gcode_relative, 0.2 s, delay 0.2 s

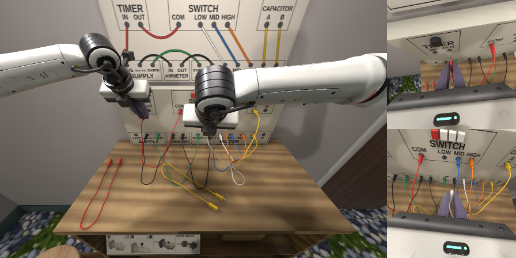R 529 -43 1055, 63 -6 -77, -8 -100 0, 12. L 605 206 1076, 52 1 -85, 2 -100 0, 12. Base. Head 1 35. Camera 158 2 1324, 82 1 -57, 2 -100 0

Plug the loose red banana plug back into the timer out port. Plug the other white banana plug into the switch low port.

T1 G91 G1 X35.5 Y6.2 Z6.0 A0.1 B0.1 C0.9 S0.0
T2 G91 G1 X0.5 Y0.0 Z-0.1 A0.0 B0.0 C0.0 S0.0
